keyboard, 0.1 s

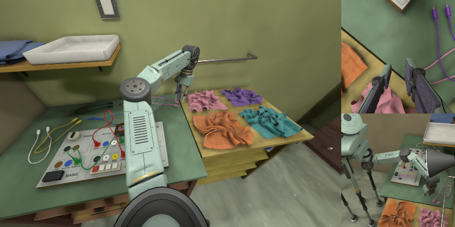R 61 407 564, -15 97 -19, -76 1 65, 26. Base. Camera 513, 0 69 73, 100 0 0

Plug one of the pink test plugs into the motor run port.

> a2 f4 w4 e8
